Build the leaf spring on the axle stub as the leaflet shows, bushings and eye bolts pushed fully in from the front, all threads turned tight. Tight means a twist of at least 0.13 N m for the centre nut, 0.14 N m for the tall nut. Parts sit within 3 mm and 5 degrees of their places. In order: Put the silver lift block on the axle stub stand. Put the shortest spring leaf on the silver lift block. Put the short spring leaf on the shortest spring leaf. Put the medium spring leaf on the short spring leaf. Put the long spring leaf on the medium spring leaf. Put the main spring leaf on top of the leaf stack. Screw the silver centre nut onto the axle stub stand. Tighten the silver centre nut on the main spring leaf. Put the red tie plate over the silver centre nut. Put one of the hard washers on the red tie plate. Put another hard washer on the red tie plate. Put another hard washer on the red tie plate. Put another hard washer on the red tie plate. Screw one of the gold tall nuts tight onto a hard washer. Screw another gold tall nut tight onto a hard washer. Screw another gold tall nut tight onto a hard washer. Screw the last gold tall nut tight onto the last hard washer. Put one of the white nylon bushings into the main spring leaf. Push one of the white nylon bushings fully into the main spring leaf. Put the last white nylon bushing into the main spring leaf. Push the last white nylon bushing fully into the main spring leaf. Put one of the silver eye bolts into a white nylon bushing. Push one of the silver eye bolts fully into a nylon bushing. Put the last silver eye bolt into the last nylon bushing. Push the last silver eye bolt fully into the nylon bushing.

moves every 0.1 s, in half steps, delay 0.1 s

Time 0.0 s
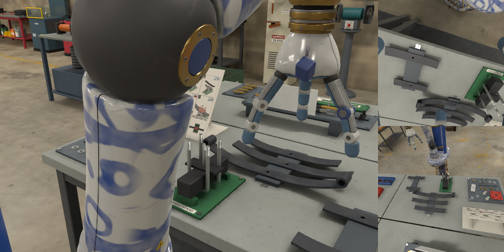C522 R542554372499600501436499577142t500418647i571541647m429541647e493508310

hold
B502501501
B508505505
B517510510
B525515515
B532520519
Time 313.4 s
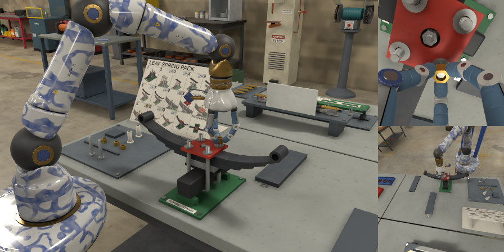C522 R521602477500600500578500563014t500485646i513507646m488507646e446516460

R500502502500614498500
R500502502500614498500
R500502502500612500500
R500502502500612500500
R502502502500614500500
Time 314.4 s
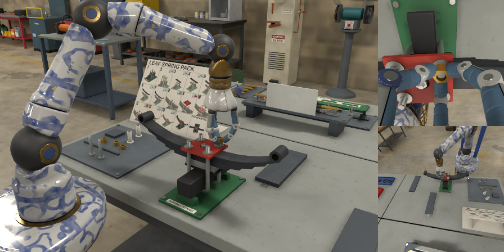C522 R521602477500600500522500403014t500485646i513508646m487507647e443519471

R500500502500612500500e496518538
R500500502500612500500
R500500502498604498500t500507497i490495495m510494494
R500498502500566498500t500502499i496498498m503497498
R500496502500518500500t500499500i500501500m499500500
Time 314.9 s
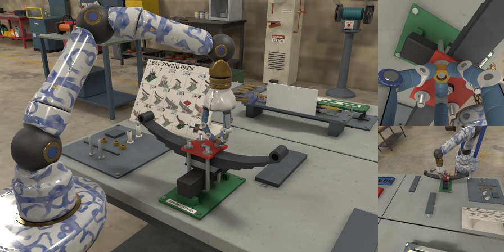C522 R521602477500600500430500429014t500486646i513508646m488508647e442523479

R500498500500460502500t500499500i500501500
R500498500500414502500t500498500i501501500m498500500
R500500498500392500500t500497500i501500499m498501500
R500500498500388500500t500494500i505501499m494504500
R500500500500390502500t500493500i505501499m494505499
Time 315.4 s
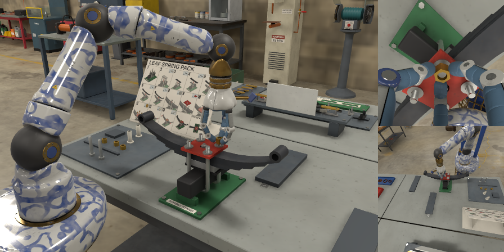C522 R521602477500600500463500407020t500483646i516511647m484508647e442521476

R502500500500390502500t500496501i505502500m495503500
R500500498500390502500i502501500m498501500
R500500498500390502500
R500500500500390502500
R500500500502390502500
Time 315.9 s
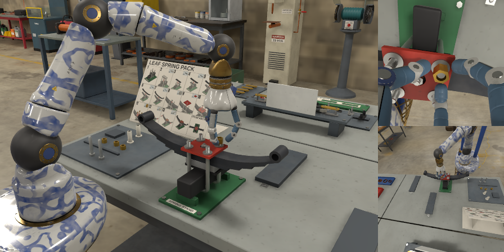C522 R521602477500600499559499419032t500477647i521512646m479512647e444518468

R500500500502390502500
R500500498502390500500
R500500498500388500500
R500500500500388502500e503498488
R500500500500390502500
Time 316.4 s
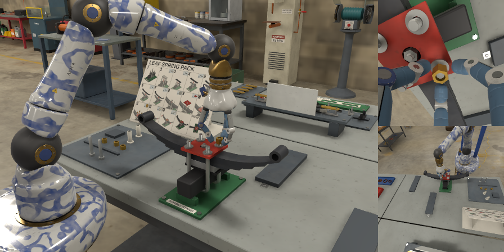C522 R521602477501600500600499507031t500477647i521512646m479512647e445516462

R500500500500390502500
R500500498500390500500
R500500500502390500500
R500500500502390502500
R500500498500390502500
